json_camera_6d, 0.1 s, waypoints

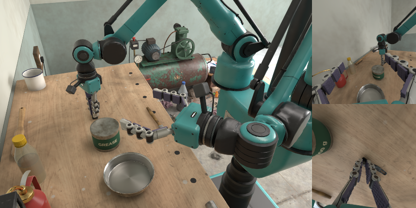R -248 30 953, -1 81 58, -69 -43 59, 10. L -39 7 547, -85 -26 46, 53 -53 66, 116. Camera 619, 1 -81 -59
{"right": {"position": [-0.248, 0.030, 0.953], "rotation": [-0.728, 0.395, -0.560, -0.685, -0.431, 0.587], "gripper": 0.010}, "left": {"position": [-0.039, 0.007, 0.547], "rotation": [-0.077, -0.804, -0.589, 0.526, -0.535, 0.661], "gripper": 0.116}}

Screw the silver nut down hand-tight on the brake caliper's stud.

{"right": {"position": [-0.247, 0.031, 0.953], "rotation": [-0.721, 0.399, -0.567, -0.693, -0.427, 0.581], "gripper": 0.019}, "left": {"position": [-0.039, 0.007, 0.546], "rotation": [-0.076, -0.805, -0.589, 0.526, -0.534, 0.662], "gripper": 0.116}}
